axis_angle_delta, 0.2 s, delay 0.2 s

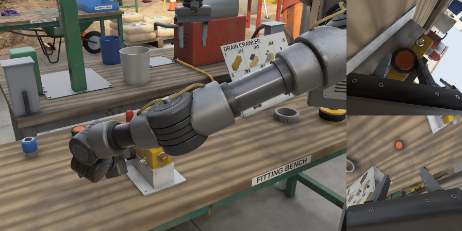R 497 -152 1154, 0 0 -100, 87 50 0, 68. L 614 173 897, -3 -93 -36, 37 -34 87, 54. Base. Camera 207 1019 1448, 27 -87 -42, -96 -29 -1

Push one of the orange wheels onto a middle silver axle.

right position: 0.0 0.0 0.0
left position: -0.7 -0.8 0.0; rotation: -0.84 0.55 0.02 0.1; gripper: 4.5
base: 0.0 0.0 0.0
